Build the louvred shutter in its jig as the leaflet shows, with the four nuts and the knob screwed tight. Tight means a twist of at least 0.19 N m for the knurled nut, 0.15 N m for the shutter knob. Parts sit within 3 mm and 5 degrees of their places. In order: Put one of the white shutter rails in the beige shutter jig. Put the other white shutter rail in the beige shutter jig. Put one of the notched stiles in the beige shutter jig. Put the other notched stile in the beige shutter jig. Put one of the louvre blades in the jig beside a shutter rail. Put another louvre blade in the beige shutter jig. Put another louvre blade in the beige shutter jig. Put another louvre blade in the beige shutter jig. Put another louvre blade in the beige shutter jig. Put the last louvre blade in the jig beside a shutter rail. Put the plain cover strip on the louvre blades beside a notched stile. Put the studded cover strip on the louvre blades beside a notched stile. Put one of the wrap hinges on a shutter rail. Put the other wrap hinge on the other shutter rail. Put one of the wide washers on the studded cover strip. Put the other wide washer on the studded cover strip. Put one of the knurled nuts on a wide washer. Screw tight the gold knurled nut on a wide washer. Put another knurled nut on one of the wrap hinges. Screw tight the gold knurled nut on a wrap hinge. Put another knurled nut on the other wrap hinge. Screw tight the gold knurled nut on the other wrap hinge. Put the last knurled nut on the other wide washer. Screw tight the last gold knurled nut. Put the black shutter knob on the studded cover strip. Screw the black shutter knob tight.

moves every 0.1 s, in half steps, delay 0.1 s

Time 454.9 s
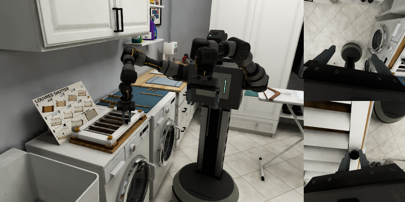C521 R461652547500600500599500486027e462557603 L557591466500600500412500547110e604534513

R498502500500616500500
R498502500500574500500
R498502500500530500500
R498502500500506500500
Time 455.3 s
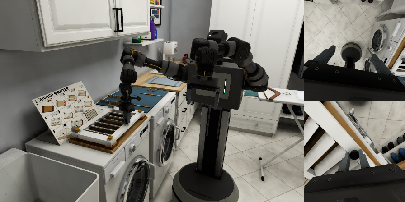C521 R461652547500600500562500422027e461559604 L557591466500600500412500547110e604534513

hold
hold
R498502500500450500515
R498500500500400500506
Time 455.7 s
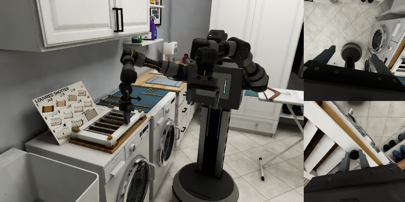C521 R461652547500600500560500420027e461559604 L557591466500600500412500547110e604534513

R498500500500374500500
R500498500500372500500
R502498500500374500500
R502498500500372500500e506488499
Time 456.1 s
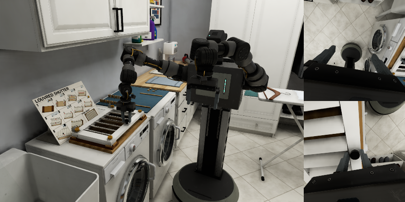C521 R461652547500600500599500485033e463556603 L557591466500600500412500547110e604534513

R500500500500372500500
R500500500500374500500
R500500500500372500500
R502500500498372500500
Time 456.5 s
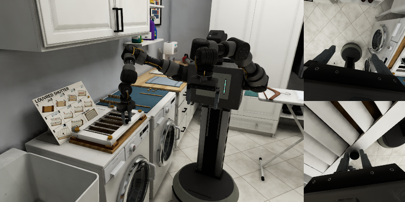C521 R461652547500600500574500568033e465553602 L557591466500600500412500547110e604534513

R502498498498372500500
R500498500500374502500e509484493
R500498500500374502500
R500500500500374500500
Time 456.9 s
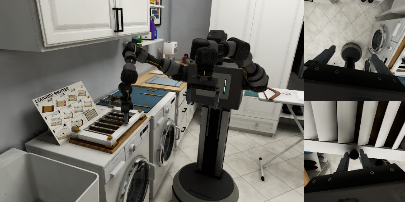C521 R461652547500600500492500600033e467549600 L557591466500600500412500547110e604534513

R500500500500374500500
R500500500500372500500e507488495
R500500500500374500500e500500502
R500500500500374500500
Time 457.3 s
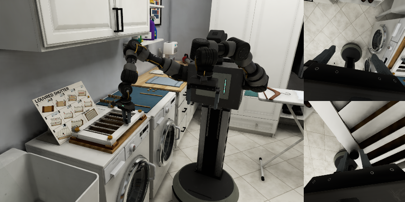C521 R461652547500600500417500556033e469546598 L557591466500600500412500547110e604534513

R500500500500374500500e498502504
R500498500498374500500
R502500500500372500500e495506506
R502500500500372502500
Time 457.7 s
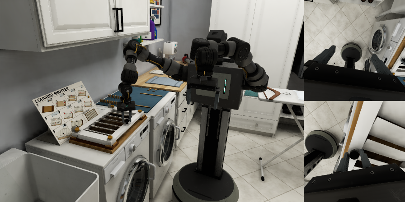C521 R461652547500600500404500472033e469546598 L557591466500600500412500547110e604534513

R500500500500372500500e502498498
R500498500500388500486e496504504
R500500500500472500500
R500500500500564500500
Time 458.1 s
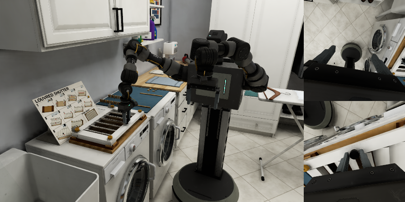C521 R461652547500600500460500408027e469546598 L557591466500600500412500547110e604534513

R500502500500616500500
R500502500500628500491e486522513
R500500500500628500500
R500500500500626500500
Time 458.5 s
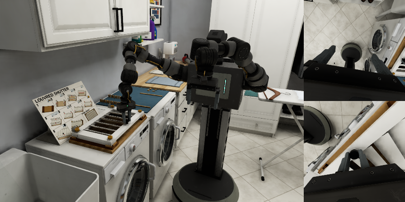C521 R461652547500600500414500449027e467549600 L557591466500600500412500547110e604534513

R500500500500626500500
R500500500500628500500e487522511
R500500500500628500500
R500500500498626500500
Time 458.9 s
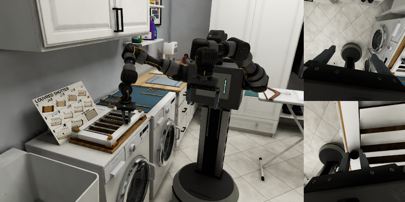C521 R461652547500600500406500535027e464553602 L557591466500600500412500547110e604534513

R500500500498626500500
R500500500500626500500
R500500500500626500500e491518507
R500500502498626500500e495508506
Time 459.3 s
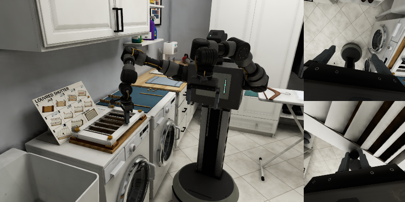C521 R461652547500600500469500595027e463556603 L557591466500600500412500547110e604534513

R500500502498628500500
R500500502500628500500
R500500502500628500500e500500502
R500500502498626500500
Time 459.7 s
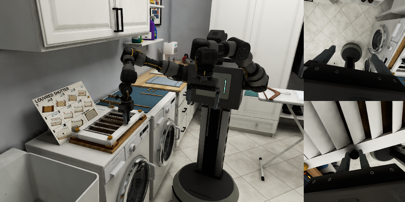C521 R461652547500600500555500583027e462558603 L557591465500600500412500547110e604534513

R500500502500628500500
R500500502500626500500e500498500
R500500502500626500500
R500500502500626500500
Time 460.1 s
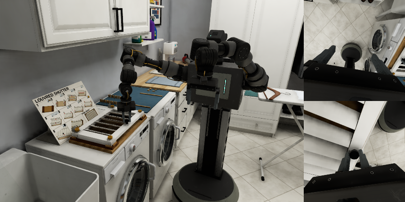C521 R461652547500600500600500509027e462558603 L557591466500600500412500547110e604534513

R500500502500626500500
R500500502500618500500
R500500502500578500500
hold
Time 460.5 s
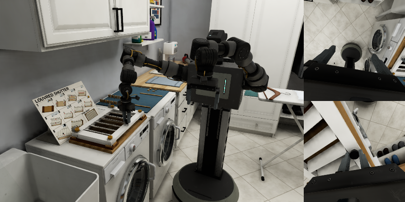C521 R461652547500600500571500430027e461559604 L557591466500600500412500547110e604534512

R500500502500506500500
hold
hold
R500500502500450500515
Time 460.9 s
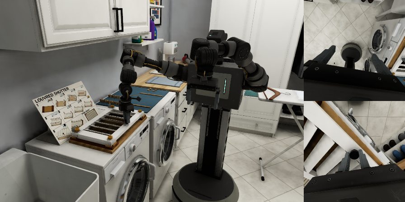C521 R461652547500600500560500420027e461560604 L557591466500600500412500547110e604534512

R500500502500400500506
R500500502500372500500
R502500498500370500500
R502500498500372500500e506488497
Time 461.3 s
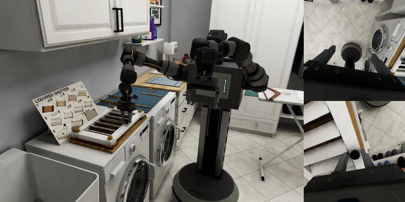C521 R461652547500600500593500463038e462557603 L557591466500600500412500547110e604534512

R500498500500374500500
R500500500500372500500
R500498500500374502500
R502500500500372502500
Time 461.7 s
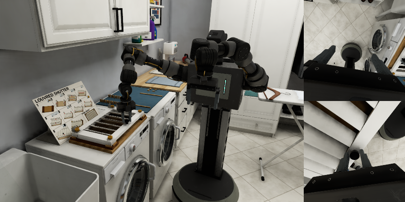C521 R461652547500600500587500550033e464554602 L557591466500600500412500547110e604534513

R502498500500372500500e507486495
R500498498500372500500
R500500500500374500500
R500500500500372500500
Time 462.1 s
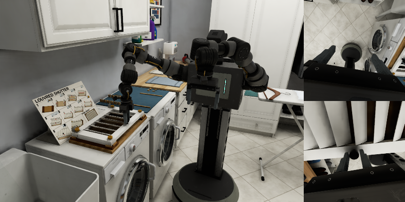C521 R461652547500600500515500599033e466551601 L557591466500600500412500547110e604534513

R500500500500374500500
R500498500500374500500
R502500500500374500500e509486495
R500498500498374500500e500500504
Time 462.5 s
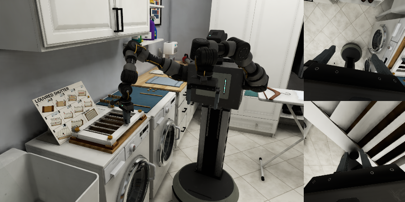C521 R461652547500600500432500573033e468547598 L557591466500600500412500547110e604534513

R500500500498374500500
R500500500500372500500e498504504
R502500500500372502500
R500500500500374502500e502498498
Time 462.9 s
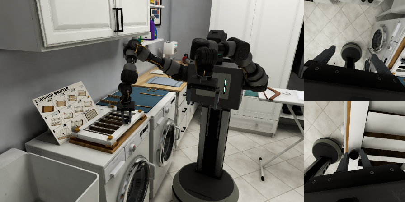C521 R461652547500600500400500493033e469546598 L557591466500600500412500547110e604534513

R500498500500372500500e498500502
R500500500500372500500
R500500500500390500486
R500500500500474500500
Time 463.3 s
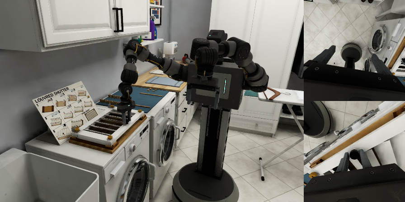C521 R461652547500600500444500417033e469546598 L557591466500600500412500547110e604534512

R502498500500564500500e491514509
R502500500500616500500
R500500500500626500500
R500500500500628500500
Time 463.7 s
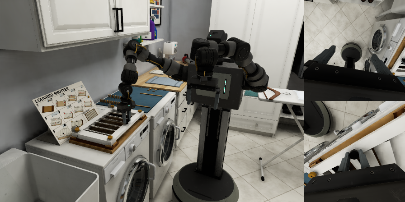C521 R461652547500600500428500431027e468547599 L557591466500600500412500547110e604534513

R500500500500628500491
R500500500500628500500e486520513
R500500500500628500500
R500500500498626500500
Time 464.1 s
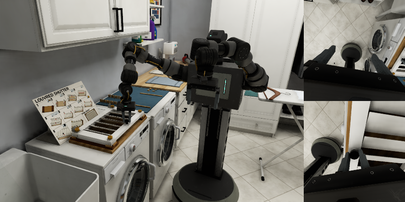C521 R461652547500600500401500514027e466550600 L557591466500600500412500547110e604534513

R500500500498626500500
R500500500500628498500e489520509
R500500500500626498500
R498500500498628500500
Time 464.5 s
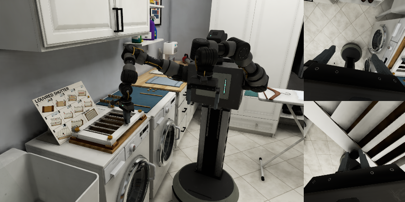C521 R461652547500600500448500586027e464554602 L557591466500600500412500547110e604534513

R498500500498626500500
R498500502498628500500e491520509
R498500502498626500500e495508506
R498500502498626500500
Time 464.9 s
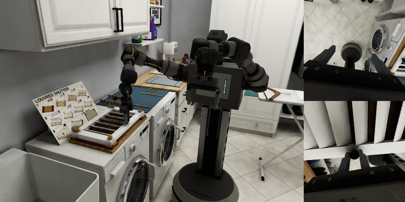C521 R461652547500600500535500594027e462557603 L557591466500600500412500547110e604534513

R500500502500626500500
R500500502500628500500e500500502
R500500502500628500500
R500500502500628500500
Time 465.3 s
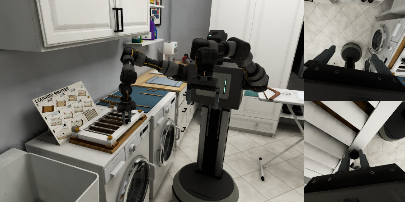C521 R461652546500600500595500532027e462558603 L557591466500600500412500547110e604534512

R500500502500626500500e500500502
R500500502500626500500
R500500502500618500500
R500500502500578500500
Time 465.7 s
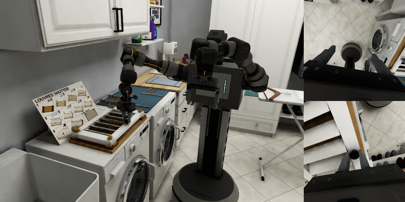C521 R461652546500600500584500445027e462558603 L557591466500600500412500547110e604534513

hold
R500500502500506500500
hold
hold
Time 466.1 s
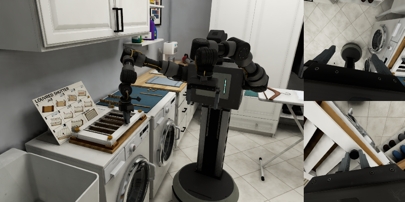C521 R461652547500600500560500420027e462559603 L557591466500600500412500547110e604534513

R500500502500448500515
R500500502500398500506
R500500502500372500500
R500500502500372500500
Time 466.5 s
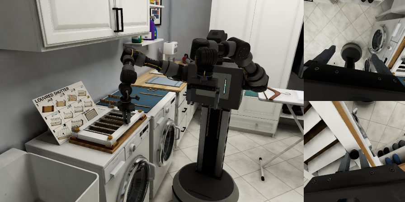C521 R461652547500600500583500444029e462557603 L557591466500600500412500547110e604534513

R502498500500374500500
R502498498500374502500
R502498498498372502500
R500500500500372500500
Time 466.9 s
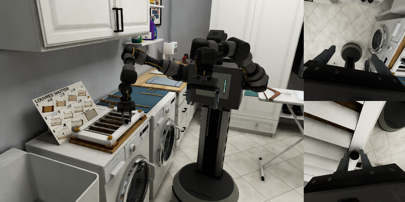C521 R461652547500600500596500529033e464553602 L557591466500600500412500547110e604534513

R500500500500372500500e509486493
R500500500500374500500
R500500500500374500500
R500498500500374502500
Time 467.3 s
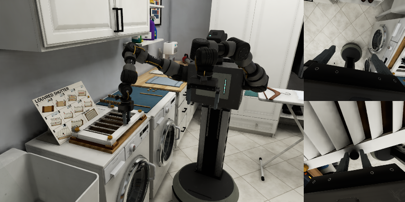C521 R461652547500600500537500593033e466550600 L557591466500600500412500547110e604534513

R502498500500372502500
R502500500500374500500e509486493
R500500500500374500500e500500500
R500500500500374500500
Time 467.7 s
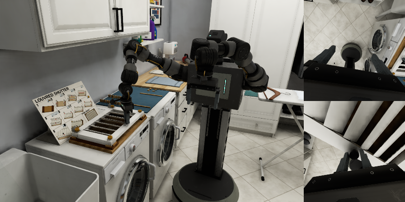C521 R461652547500600500450500587033e469546598 L557591466500600500412500547110e604534513

R500500500500372500500e498504504
R500498500500374500500
R500500500500372500500e500498500
R500498500500372500500e498500502
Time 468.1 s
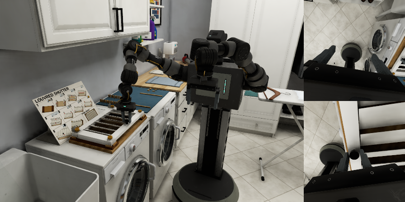C521 R461652547500600500401500516033e469546598 L557591466500600500412500547110e604535513

R502500500500372500500
R500500500500374500500e498504504
R500500500500374500500
R500500500500390500486
